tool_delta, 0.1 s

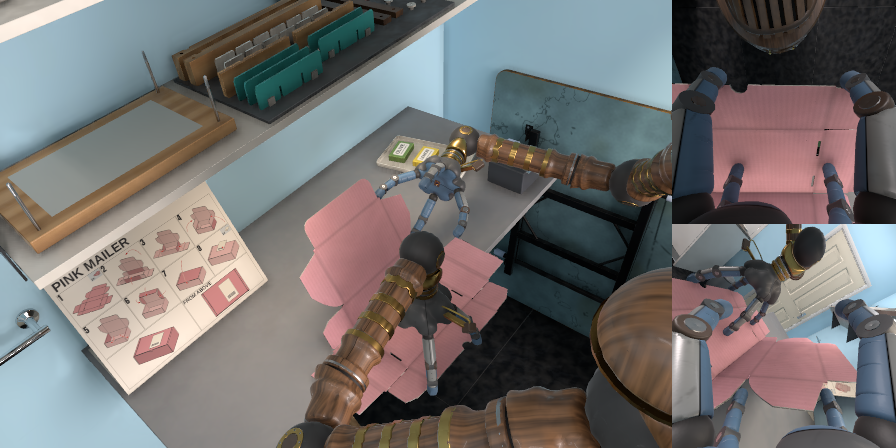R 82 878 974, -53 7 -85, -84 -22 50, 187, tips 0 -103 179, 103 0 179, 0 103 179, -103 0 179. L 63 1021 706, 0 100 0, 3 0 -100, 195, tips 0 110 179, 113 2 178, 6 -107 180, -105 4 181. Base. Camera 1940, -9 67 74, 99 13 0

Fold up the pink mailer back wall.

R499487477494484492482t500508500i489500500m500489500r511500500 L504506515489505501487t500500499i492493502m506530506r508500502 B500500500
